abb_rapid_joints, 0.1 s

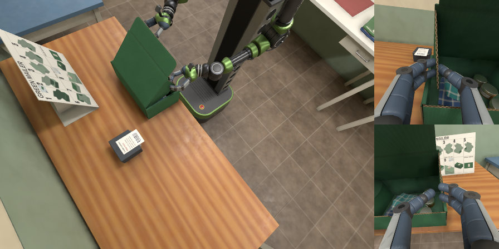R joints 5 -30 119 73 -48 22, 476 -165 221, 95 0 -30, 0 -100 0, 6, tips 0 -12 144, 12 12 145, -12 11 146. L joints -6 -22 101 95 -34 -6, 522 128 182, 99 0 -14, 0 -100 0, 0, tips 0 8 144, 12 -9 146, -12 -7 145. Torso joints 715. Base. Camera 808 483 934, -28 -19 -94, -79 60 12
T_ROB_R: MoveAbsJ [4.9,-30.4,119.1,73.0,-47.6,22.4], vmax, fine, tool0;
T_ROB_R: g_MoveTo 6.0;
T_ROB_R: Set_thumb [0.0,-11.6,144.2];
T_ROB_R: Set_index [11.5,11.9,145.3];
T_ROB_R: Set_middle [-11.5,11.1,145.5];
T_ROB_L: MoveAbsJ [-6.0,-22.2,101.2,95.5,-34.1,-5.7], vmax, fine, tool0;
T_ROB_L: g_MoveTo 0.0;
T_ROB_L: Set_thumb [0.0,8.2,144.4];
T_ROB_L: Set_index [11.5,-8.7,146.1];
T_ROB_L: Set_middle [-11.5,-7.0,145.4];
Set_torso [715.0];
Set_base [0.0,0.0,0.0];

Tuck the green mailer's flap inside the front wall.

T_ROB_R: MoveAbsJ [2.7,-32.6,128.1,61.6,-51.5,38.6], vmax, fine, tool0;
T_ROB_R: g_MoveTo 6.2;
T_ROB_R: Set_thumb [0.0,-11.6,145.2];
T_ROB_R: Set_index [11.5,12.0,146.7];
T_ROB_R: Set_middle [-11.5,10.0,146.5];
T_ROB_L: MoveAbsJ [-6.1,-22.2,101.2,95.2,-34.1,-5.3], vmax, fine, tool0;
T_ROB_L: g_MoveTo 0.6;
T_ROB_L: Set_thumb [0.0,0.5,141.0];
T_ROB_L: Set_index [11.5,-1.1,142.8];
T_ROB_L: Set_middle [-11.5,-2.1,143.3];
Set_base [0.1,0.0,0.0];
